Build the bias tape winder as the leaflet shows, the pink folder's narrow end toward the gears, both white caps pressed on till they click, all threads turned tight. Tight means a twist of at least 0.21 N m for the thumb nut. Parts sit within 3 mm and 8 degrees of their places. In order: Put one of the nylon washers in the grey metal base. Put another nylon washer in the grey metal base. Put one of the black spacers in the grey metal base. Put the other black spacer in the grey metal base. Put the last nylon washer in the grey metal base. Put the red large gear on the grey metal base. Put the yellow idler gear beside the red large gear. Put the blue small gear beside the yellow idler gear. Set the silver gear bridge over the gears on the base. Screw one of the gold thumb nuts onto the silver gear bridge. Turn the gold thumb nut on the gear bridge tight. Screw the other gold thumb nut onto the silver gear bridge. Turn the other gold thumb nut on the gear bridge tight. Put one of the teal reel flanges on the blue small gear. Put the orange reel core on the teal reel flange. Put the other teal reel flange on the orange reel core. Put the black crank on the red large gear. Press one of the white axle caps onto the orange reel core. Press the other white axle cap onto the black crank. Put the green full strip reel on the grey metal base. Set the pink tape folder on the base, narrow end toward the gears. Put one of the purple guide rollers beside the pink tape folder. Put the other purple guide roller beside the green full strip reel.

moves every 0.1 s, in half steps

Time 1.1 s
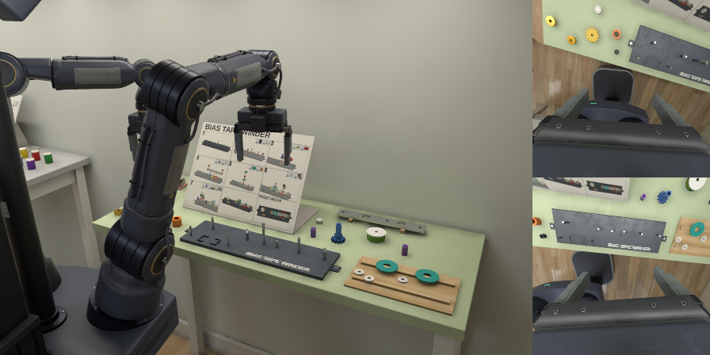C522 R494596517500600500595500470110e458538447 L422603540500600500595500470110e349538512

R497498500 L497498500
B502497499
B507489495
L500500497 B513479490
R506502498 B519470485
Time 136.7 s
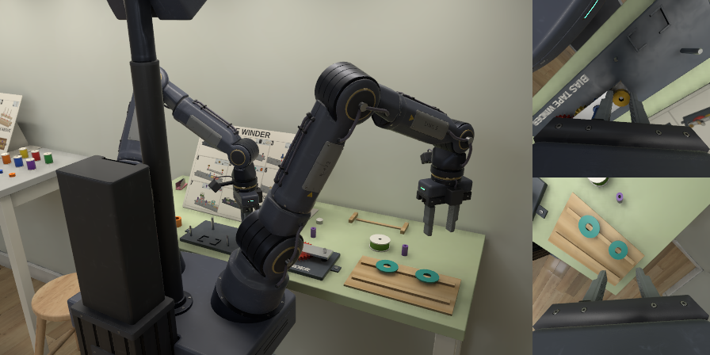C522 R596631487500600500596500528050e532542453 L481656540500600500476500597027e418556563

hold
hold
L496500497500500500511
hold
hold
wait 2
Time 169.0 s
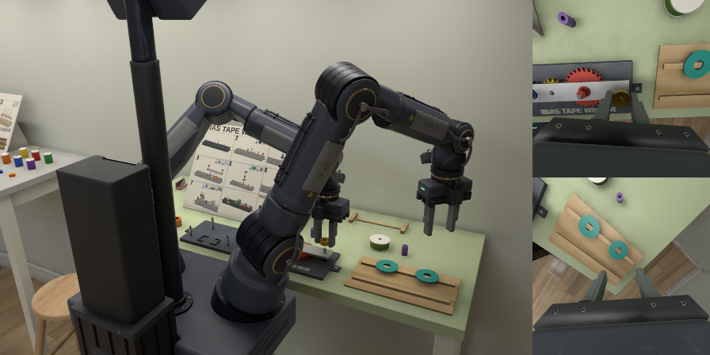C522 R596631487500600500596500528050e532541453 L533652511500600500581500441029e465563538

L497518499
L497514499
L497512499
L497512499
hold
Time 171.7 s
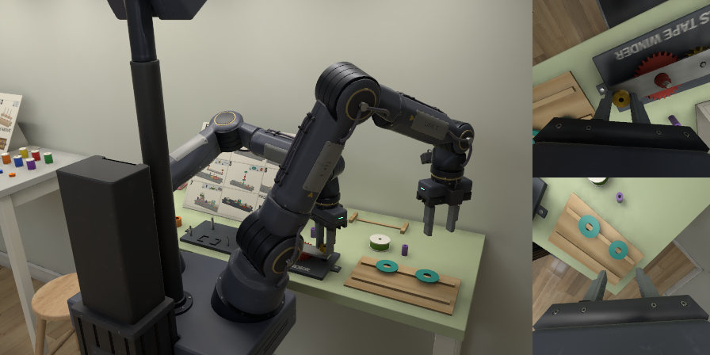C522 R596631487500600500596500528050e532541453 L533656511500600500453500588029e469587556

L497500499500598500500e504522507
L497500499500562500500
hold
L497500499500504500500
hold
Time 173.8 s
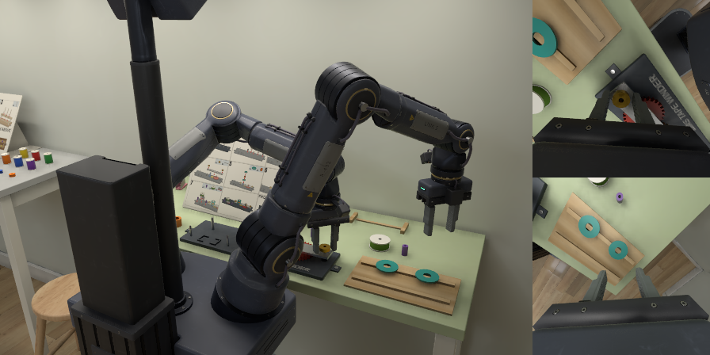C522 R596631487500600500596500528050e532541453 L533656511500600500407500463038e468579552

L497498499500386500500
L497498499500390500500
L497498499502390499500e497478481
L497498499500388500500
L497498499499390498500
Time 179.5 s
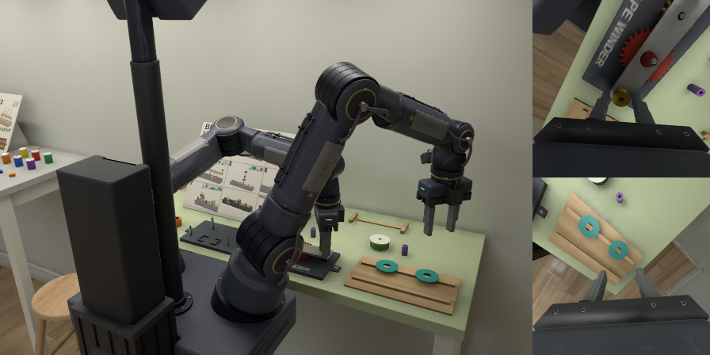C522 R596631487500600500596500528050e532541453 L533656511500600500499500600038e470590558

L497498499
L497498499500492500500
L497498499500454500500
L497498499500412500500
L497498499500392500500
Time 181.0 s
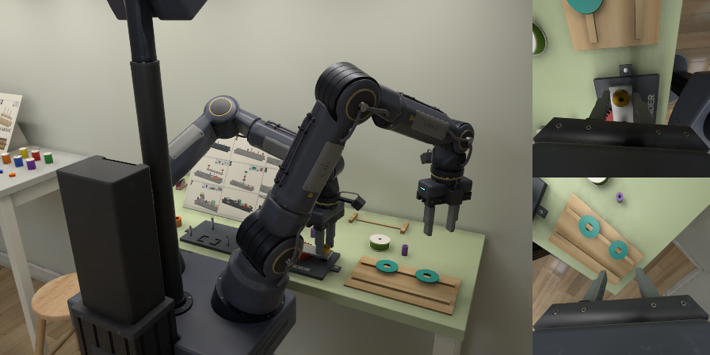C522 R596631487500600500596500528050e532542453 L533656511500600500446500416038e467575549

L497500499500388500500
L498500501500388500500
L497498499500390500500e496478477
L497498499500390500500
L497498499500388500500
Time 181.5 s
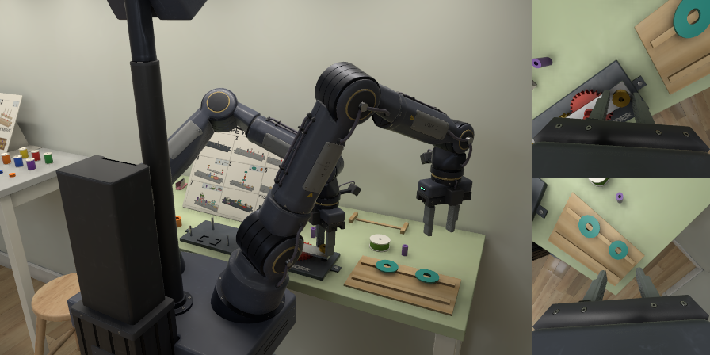C522 R596631487500600500596500528050e532542453 L533656511500600500548500412038e467569543

L497498499500388500500e497480474
L497498499502390499500
L497498499502388499500
L497498499499390498500e498482471
L497498499499390498500
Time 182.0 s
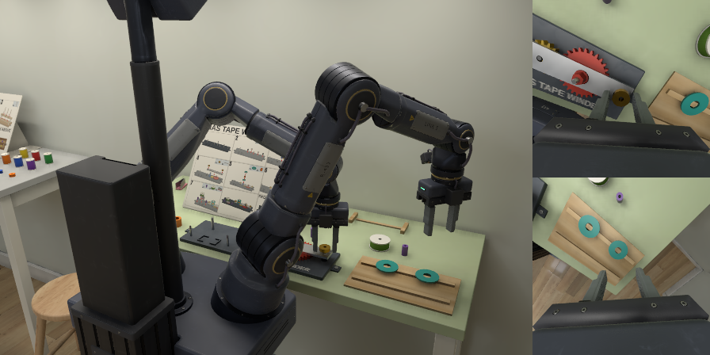C522 R596631487500600500596500528050e532542453 L532656511500600500600500497038e466563534

L497498499500388500500
L497498499500388500500e500486468
L497498499499398498462
L497498499500434500500
L497498499500476500500
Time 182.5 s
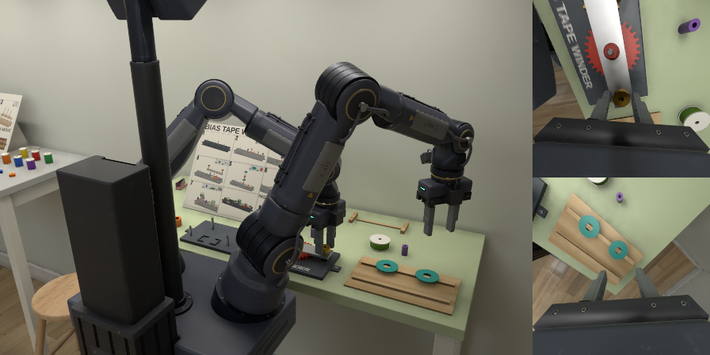C522 R596631487500600500596500528050e532542453 L533656511500600500570500572030e465559526

hold
hold
hold
L497500499500508500500
L497500499500548500500
L497500499500590500500
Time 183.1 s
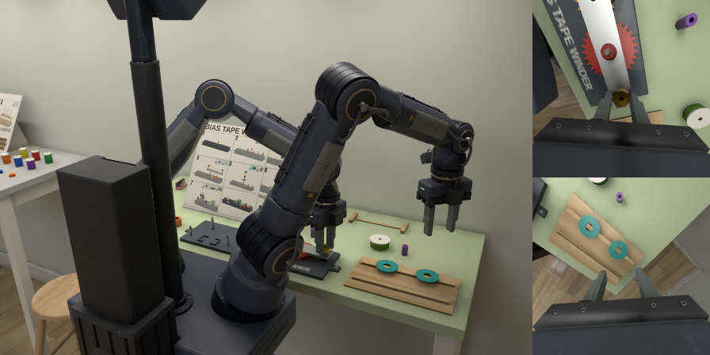C522 R596631487500600500596500528050e532542453 L533656511500600500580500560029e466559528

L497500499500608500500e504518537
L497500499500610500500
L497500499500610500500
L497500499500610500500e503522535
L497500499500614500500
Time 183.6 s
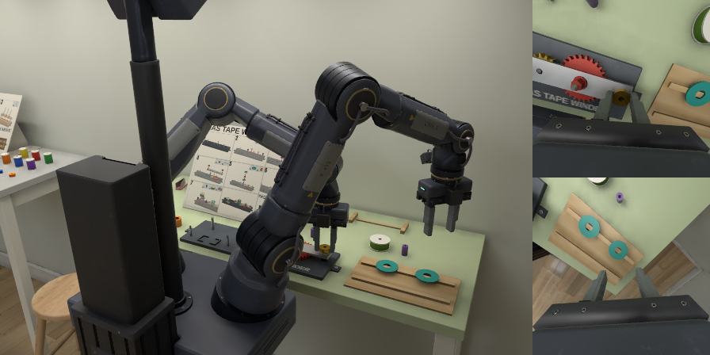C522 R596631487500600500596500528050e532541453 L532656511500600500592500462029e466564537

L497500499500612500500
L497500499500612500500
L499500498500610500500e504528532
L499500498500612500500
L499500498500614500500
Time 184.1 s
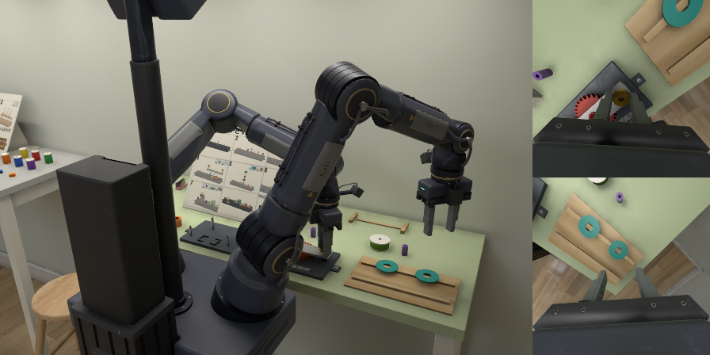C522 R596631487500600500596500528050e532541453 L532656511500600500512500401029e467570545

L499500498500612500500
L499500498500612500500e505530525
L499500498500610500500
L499500498500610500500
L499500498499614498500
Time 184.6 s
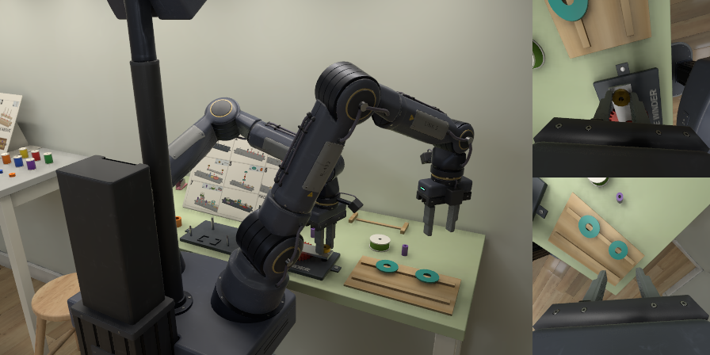C522 R596631487500600500596500528050e532541453 L532656511500600501419500441029e468577550

L499500498499612498500e504530520
L499500498500612500500
L498500496500612500500
L498500496500610500500e505528513
L496500497500612500500
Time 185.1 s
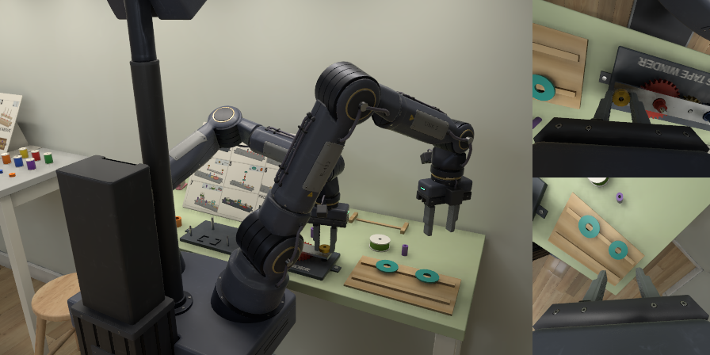C522 R596631487500600500596500528050e532541453 L533656511500600501409500541029e469584555

L496500497498610501500
L496500497500610500500e507524508
L496500497500614500500
L496500497500604500500
L497500499500564500500
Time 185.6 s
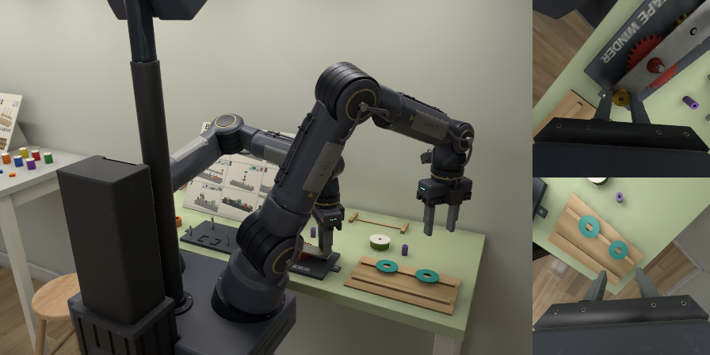C522 R596631487500600500596500528050e532542452 L533656511500600500488500599029e470589557

hold
hold
L497500499500500500500
L497500499500500500510
L497500499500500500509
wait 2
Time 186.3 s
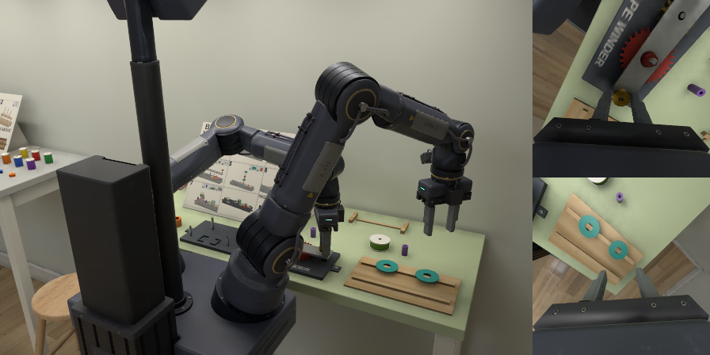C522 R596631487500600500596500528050e532542453 L533656511500600500499500600039e470590557

L497500499500492500500e503508501
L497498499500454500500e502500499
L497498499500412500500
L497498499500392500500
L497498499500390500500e497482490
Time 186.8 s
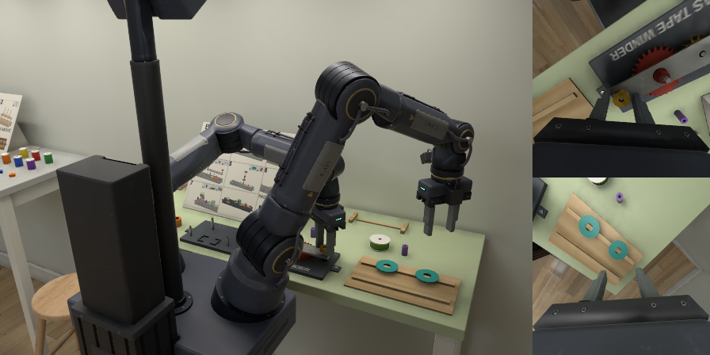C522 R596631487500600500596500528050e532541453 L532657511500600500446500584038e469587556

L497496499500388500500
L497498499500388500500
L499498498500390500500e497480490
L499498498499390498500
L497498499500390500500
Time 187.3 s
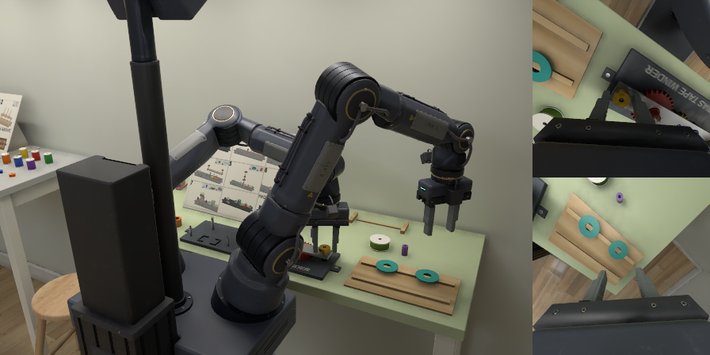C522 R596631487500600500596500528050e532541453 L533656511500600500400500494038e468581553

L497498499500388500500e498478485
L497498499500388500500
L497498499500390500500
L497498499500390500500e498478480
L498498501500388500500
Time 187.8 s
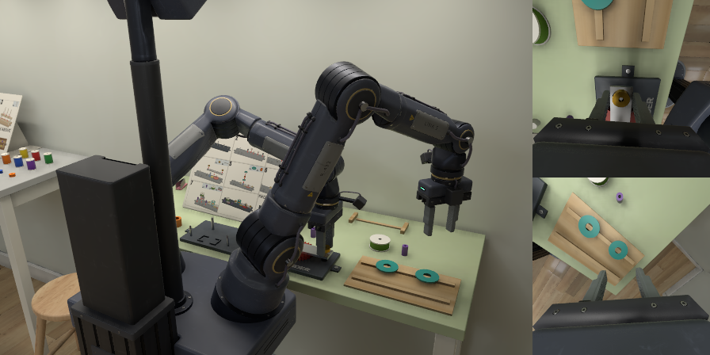C522 R596631487500600500596500528050e532541453 L533656511500600500457500410038e467574548

L497500499500390500500
L497498499500390500500e497478479
L497498499500390500500
L497498499500390500500
L497498499500388500500e497480474
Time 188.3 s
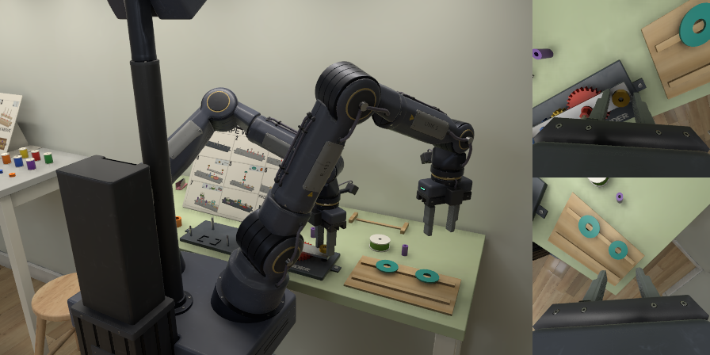C522 R596631487500600500596500528050e532541453 L533656511500600500556500417038e467568541

L497498499500388500500
L497498499500388500500
L497498499502390499500
L497498499502392499500e498484471
L497498499499390498500
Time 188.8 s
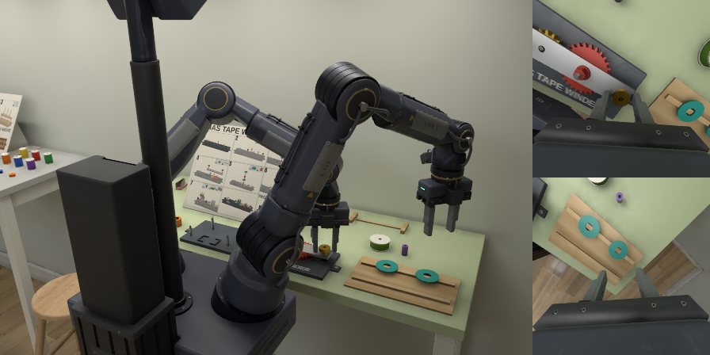C522 R596631487500600500596500528050e532541453 L533656511500600501600500509038e466562533

L497500499499388498500
L497498499500394500462
L497498499500436500500
L498498501500480500500
hold
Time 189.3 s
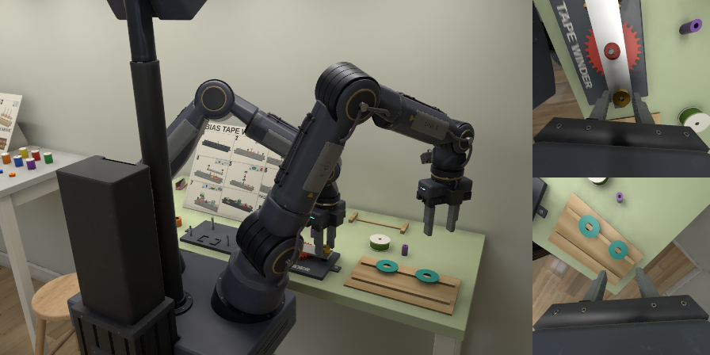C522 R596631487500600500596500528050e532542453 L533656511500600500570500572038e466559526

hold
hold
L497500499502508499500
L497500499500548500500
L497500499500590500500e501516536
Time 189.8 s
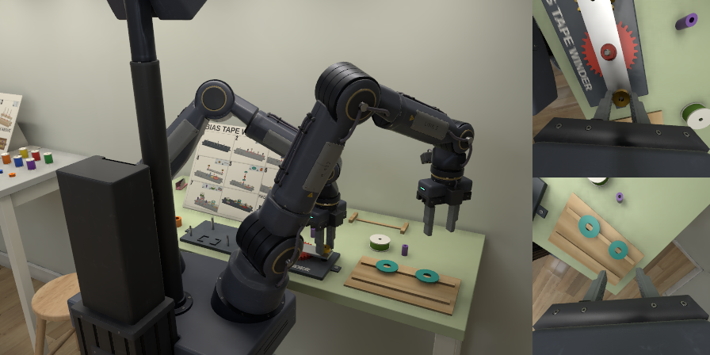C522 R596631487500600500596500528050e532542453 L533656511500600500575500566029e466560527

L497500499500608500500
L497500499500608500500
L497500499500612500500
L497500499500610500500e504524537
L497500499498610501500
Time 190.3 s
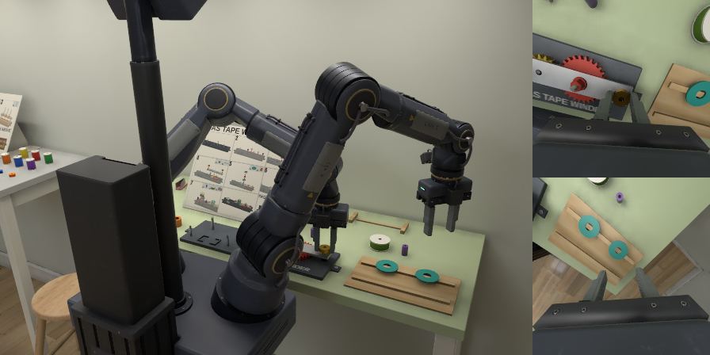C522 R596631487500600500596500528050e532542453 L532656511500600501592500462029e466564537

L497500499498612501500
L497500499500612500500
L499500498500610500500
L499500498500610500500e507528528
L499500498500612500500
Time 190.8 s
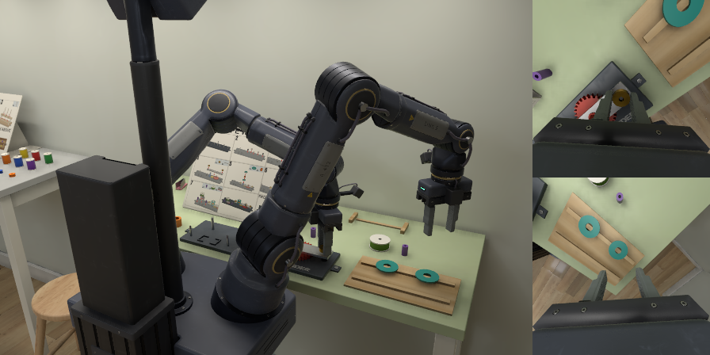C522 R596631487500600500596500528050e532541453 L532656511500600500512500401029e467571545

L499500498500612500500
L499500498500614500500e504530523
L499500498499612498500
L499500498499612498500
L499500498500612500500
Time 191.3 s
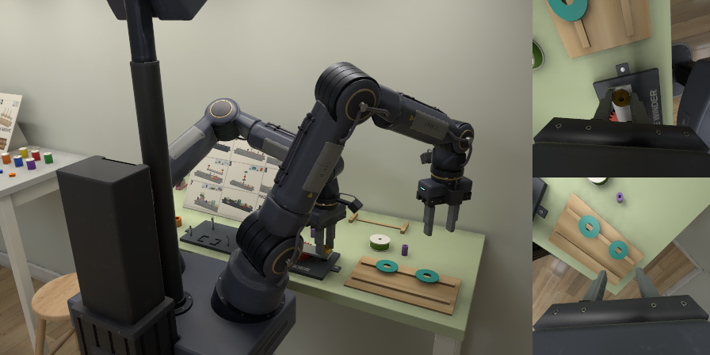C522 R596631487500600500596500528050e532542453 L532656511500600500420500440029e468577551

L499500498500612500500e505530518
L499500498500610500500
L499500498500614500500
L497500499500612500500e506528515
L497500499500610500500
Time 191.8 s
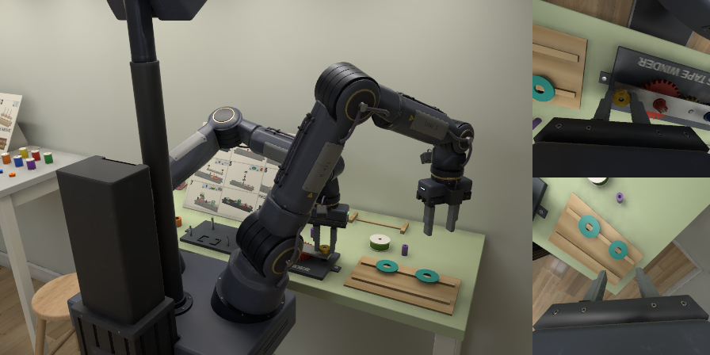C522 R596631487500600500596500528050e532542453 L533656511500600501405500532029e469584555

L497500499500610500500
L496500497500612500500e505526509
L497500499500612500500
L497500499500602500500
L497500499500566500500
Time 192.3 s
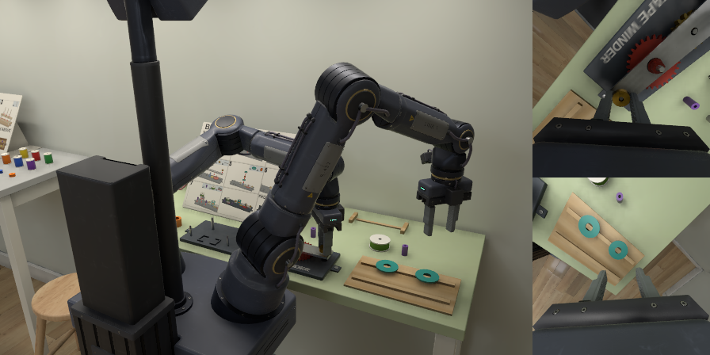C522 R596631487500600500596500528050e532542452 L533656511500600500488500599029e470590557

L497500499500524500500
hold
hold
L497500499500500500510
L497500499500500500509
hold
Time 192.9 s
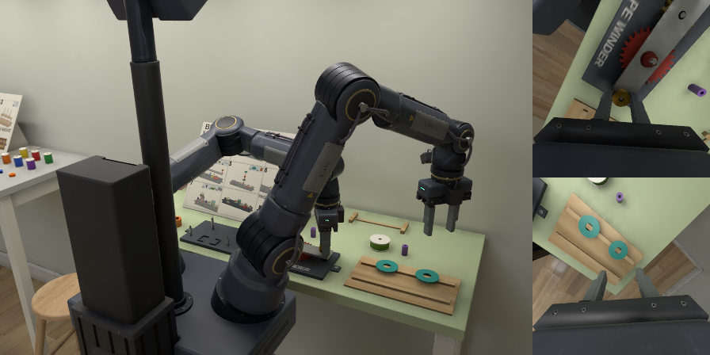C522 R596631487500600500596500528050e532542453 L533656511500600500499500600029e470590558

hold
L497498499500492500500
L497498499500452500500e502500499
L497498499500410500500
L497498499500392500500
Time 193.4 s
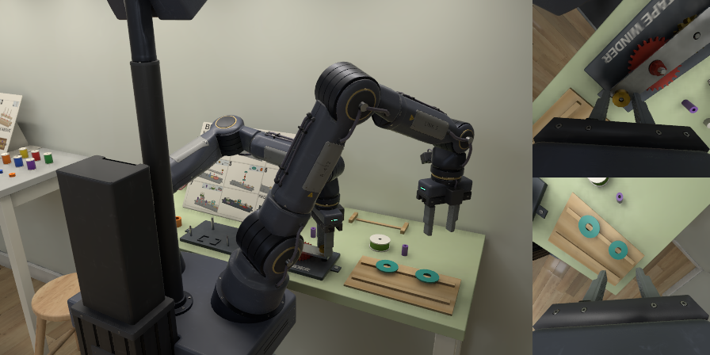C522 R596631487500600500596500528050e532541453 L532657511500600500465500594038e470589557

L499498498500390500500e499480489
L497498499500388500500
L497498499500388500500
L497498499500388500500e498478488
L497498499500388500500
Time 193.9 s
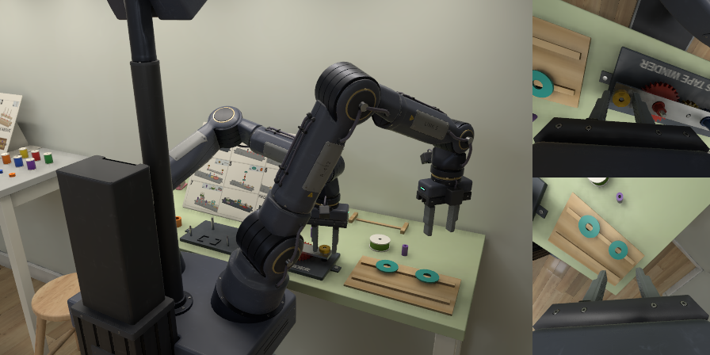C522 R596631487500600500596500528050e532541453 L533657511500600500401500515038e469583554

L497498499500390500500e498480488
L499498498500386500500
L497500499500388500500
L497498499502390499500e496478484
L497498499500390500500
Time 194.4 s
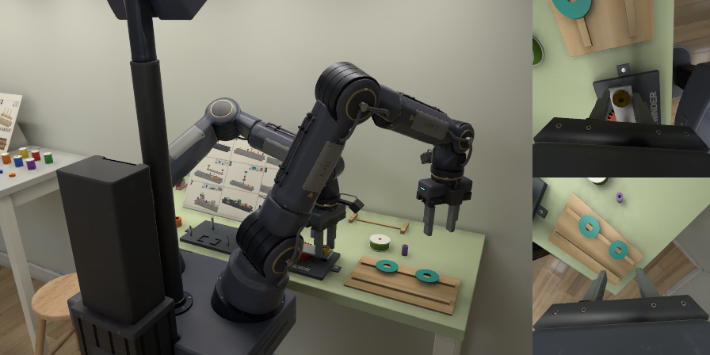C522 R596631487500600500596500528050e532541453 L532657511500600500437500422038e468576550

L498498501500386500500
L497498499500386500500
L497498499500388500500e497478479
L497498499499392498500
L497498499500390500500
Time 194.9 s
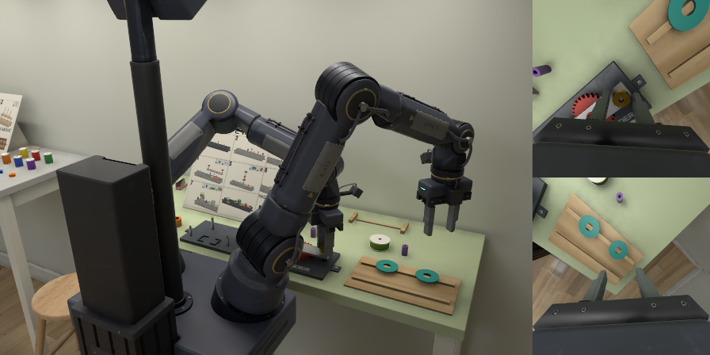C522 R596631487500600500596500528050e532541453 L533657511500600500538500407038e467569543

L497498499500388500500e500480475
L499498498500388500500
L497498499500388500500
L497498499502390499500
L497498499502390499500e498484471
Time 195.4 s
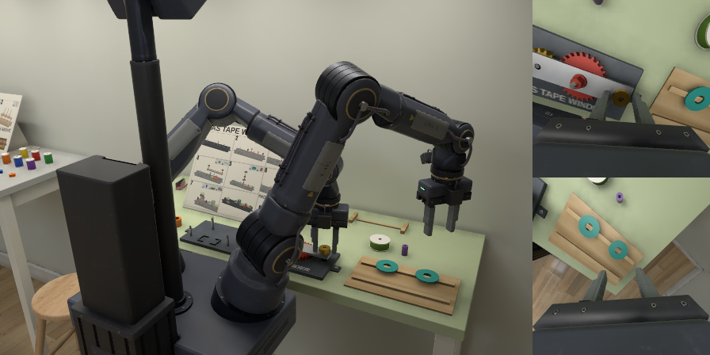C522 R596631487500600500596500528050e532541453 L533657511500600500599500489038e466563535

L497498499499392498500
L498500501499390498500
L497498499500396500462
L497498499500436500500
L497498499
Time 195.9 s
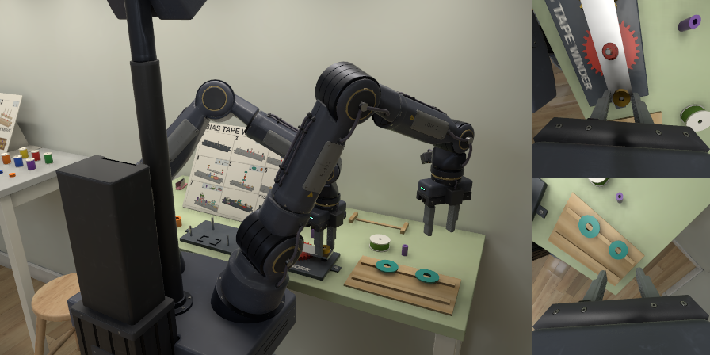C522 R596631487500600500596500528050e532541453 L533657511500600500571500571030e466559527

L497498499500496500500
L497498499500508500500
L497498499500550500500
L497500499500592500500e503518535
L497500499500612500500
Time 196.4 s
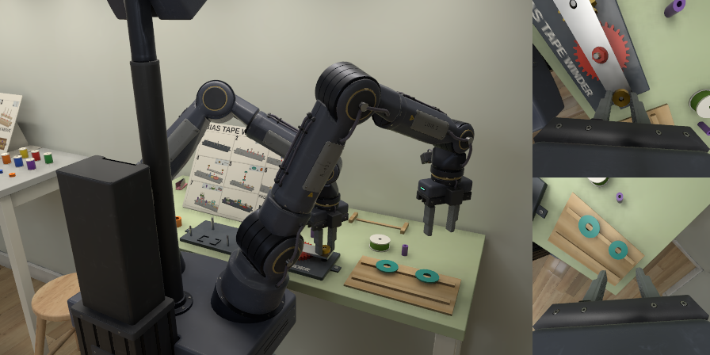C522 R596631487500600500596500528050e532541453 L533657511500600500591500542029e466561530

L497500499500614500500
L497500499500616500500
L498500501500614500500e502524537
L498500501500614500500
L498500501500616500500
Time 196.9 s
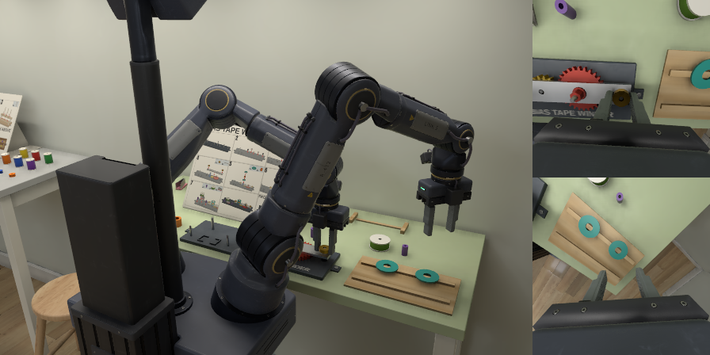C522 R596631487500600500596500528050e532541453 L532657511500600500579500439029e466566540

L500500500500614500500e506528531
L500500500500614500500
L500500500500614500500
L499500498500618500500
L499500498500616500500e505530525
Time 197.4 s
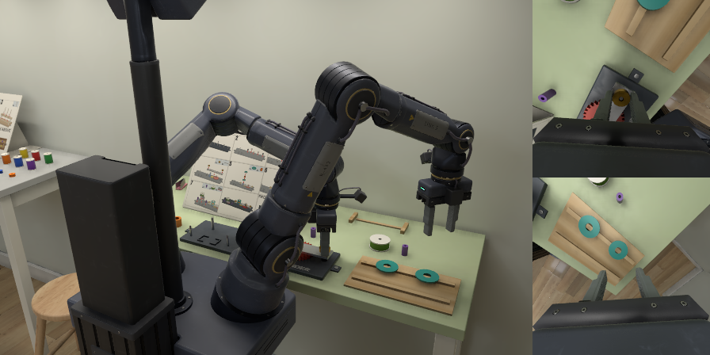C522 R596631487500600500596500528050e532541453 L532657511500600500494500400029e467573547

L499500498499614498500
L499500498499614498500
L499500498500614500500e505530518
L499500498500618500500
L498500496500614500500
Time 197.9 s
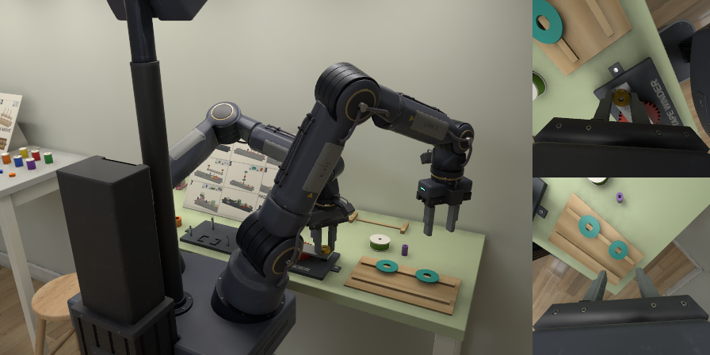C522 R596631487500600500596500528050e532542453 L532657511500600500409500460029e468580552

L498500496500616500500e506528515
L498500496500614500500
L498500496500616500500
L496500497498612501500e504526511
L496500497498586501500
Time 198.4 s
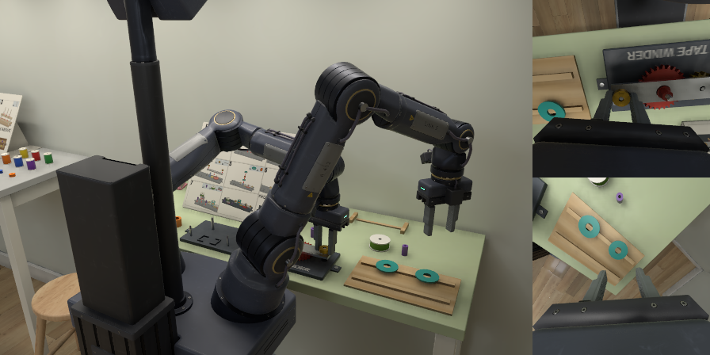C522 R596631487500600500596500528050e532542453 L533657511500600500429500570029e469587556

L496500497500558500500
L497500499500540500500
L497500499500526500500
L499498498500518500500
L497498499500512500500
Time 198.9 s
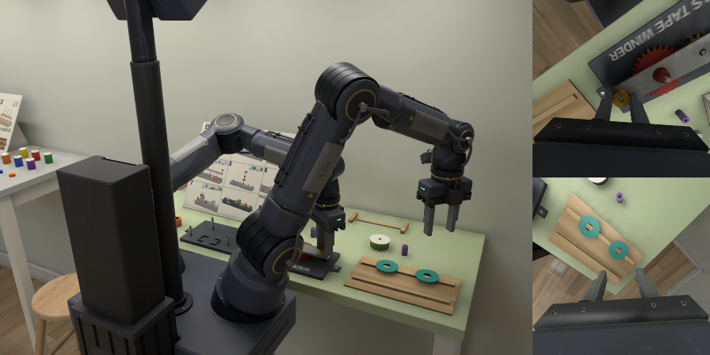C522 R596631487500600500596500528050e532542452 L532657511500600500459500591027e470588557

L499498498499506498500
hold
hold
L497498499500514500500e502510504
L497498499500528500500
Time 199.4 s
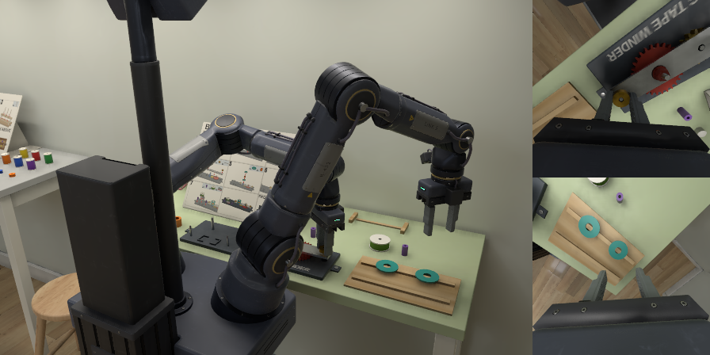C522 R596631487500600500596500528050e532542453 L532657511500600500464500593027e470589557

L497498499500530500500
L497498499499526498500
L497498499499520498500
L497498499500514500500
hold
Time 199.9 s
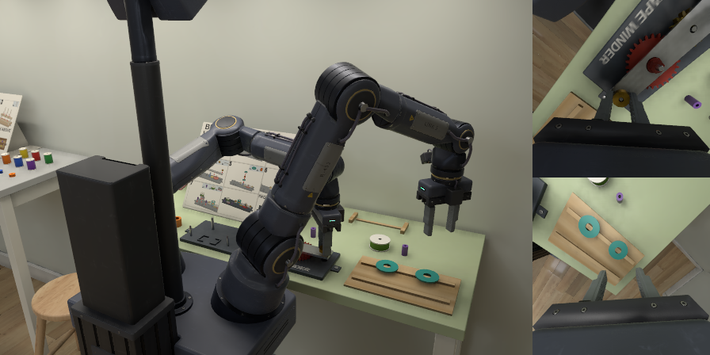C522 R596631487500600500596500528050e532542452 L532657511500600500483500599027e470590558

hold
L497498499500504500511
hold
hold
hold
hold
